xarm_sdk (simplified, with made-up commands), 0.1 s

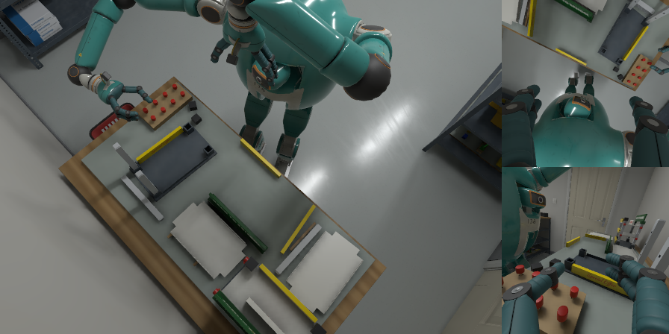R 368 -374 121, 11 99 -9, 97 -9 23, 60, tips 0 -39 145, 12 38 147, -12 38 147. L 302 -40 419, 0 0 -100, 0 -100 0, 126, tips 0 75 145, 12 -74 147, -12 -74 147. Base. Camera 759 147 1092, -32 -11 -94, -37 93 1
right.set_servo_cartesian([368.3, -374.5, 121.3, 110.1, -75.6, 154.1])
right.set_gripper_position(401)
right.move_thumb(0.0, -38.9, 145.2)
right.move_index(11.5, 37.9, 146.8)
right.move_middle(-11.5, 37.7, 146.6)
left.set_servo_cartesian([302.0, -39.7, 418.6, 179.9, -0.2, 0.1])
left.set_gripper_position(850)
left.move_thumb(0.0, 75.1, 145.4)
left.move_index(11.5, -74.0, 146.6)
left.move_middle(-11.5, -74.1, 146.5)
base.move(0.0, 0.0, 0.0)

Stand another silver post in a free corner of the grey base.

right.set_servo_cartesian([368.1, -374.1, 121.5, 109.8, -75.6, 154.4])
right.set_gripper_position(405)
right.move_thumb(0.0, -38.8, 145.1)
right.move_index(11.5, 38.5, 146.7)
left.set_servo_cartesian([301.5, -39.6, 418.7, 179.8, -0.3, 0.1])
base.move(-0.2, 0.9, -4.3)
